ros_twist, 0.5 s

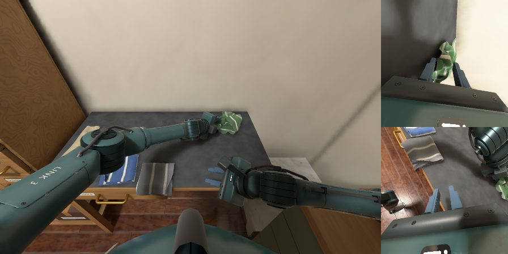R 371 -65 939, 52 52 -67, 85 -32 42, 24. L 674 -123 897, 67 -59 -45, 34 -30 89, 42. Base. Head 0 42. Camera 113 0 1380, 74 0 -67, 0 -100 0

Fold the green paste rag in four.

right_twist: {linear: {x: 0.000, y: 0.000, z: 0.000}, angular: {x: 0.00, y: 0.00, z: 0.00}}
right_gripper: {position: 0.024}
left_twist: {linear: {x: 0.003, y: -0.015, z: 0.000}, angular: {x: 0.00, y: 0.00, z: 0.00}}
left_gripper: {position: 0.042}
cmd_vel: {linear: {x: 0.000, y: 0.000}, angular: {z: 0.000}}
head: {pan: 0.00, tilt: 0.00}
